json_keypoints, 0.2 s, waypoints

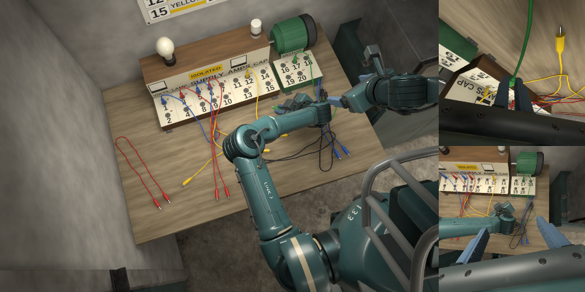R 400 -41 1260, 53 8 -84, 26 -96 7, 86. L 540 54 935, 55 32 -77, -61 78 -12, 11. Base. Camera 80 329 2051, 34 -3 -94, -30 -95 -8
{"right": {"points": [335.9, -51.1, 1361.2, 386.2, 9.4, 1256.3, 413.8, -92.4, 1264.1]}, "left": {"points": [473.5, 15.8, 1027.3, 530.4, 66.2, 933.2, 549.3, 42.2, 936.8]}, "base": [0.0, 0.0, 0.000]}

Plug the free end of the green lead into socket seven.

{"right": {"points": [336.1, -50.8, 1360.9, 391.1, -7.5, 1257.3, 409.4, -75.2, 1262.6]}, "left": {"points": [474.4, 26.7, 1055.1, 537.2, 66.0, 960.1, 552.1, 54.9, 967.5]}, "base": [0.1, 0.0, 0.000]}
